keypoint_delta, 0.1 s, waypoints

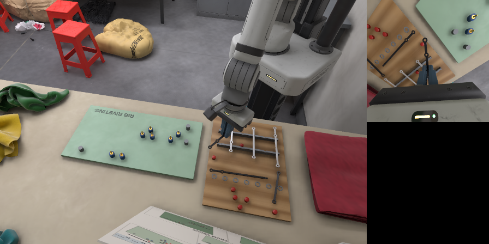R 143 569 427, 1 100 0, -69 0 72, 4. Base. Camera 650, 2 77 63, 100 -2 0

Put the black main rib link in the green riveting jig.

R451500503492501502504500500 B499500500
